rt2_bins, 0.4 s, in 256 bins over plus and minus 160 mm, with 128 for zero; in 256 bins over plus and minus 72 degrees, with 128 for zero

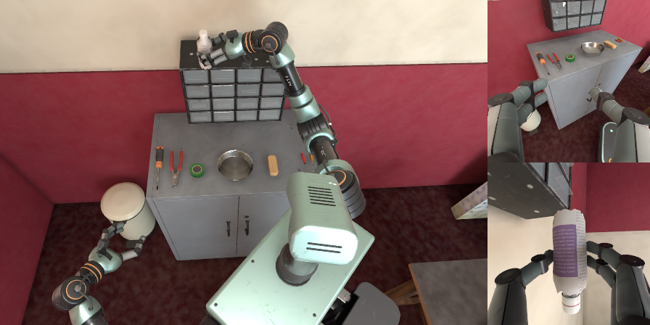R 664 -381 505, 84 34 -43, -41 91 -8, 40, tips 0 -27 145, 12 30 146, -12 28 146. L 508 138 199, 27 -86 -43, -96 -28 -5, 62, tips 0 40 146, 12 -38 146, -12 -39 146. Camera 35 195 1167, 33 -43 -84, -76 -65 3

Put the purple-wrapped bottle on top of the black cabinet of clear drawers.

0 127 48 127 134 130 94 205 128 128 128 128 128 128 128 128 128 128 128 128 128 128 128 130 128 128 128 128 128 128 128 128 128
